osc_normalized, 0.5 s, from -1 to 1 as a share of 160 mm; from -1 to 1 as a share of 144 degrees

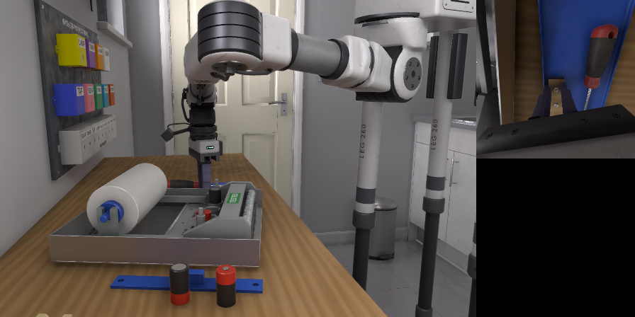R 504 -309 30, -1 0 -100, -11 -99 0, 19. Base. Camera 861 565 278, -45 -87 -19, -89 46 -1

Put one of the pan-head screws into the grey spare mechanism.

[0.000, 0.000, 0.000, 0.000, 0.000, 0.000, 1.00, 0.000, 0.000, 0.000]
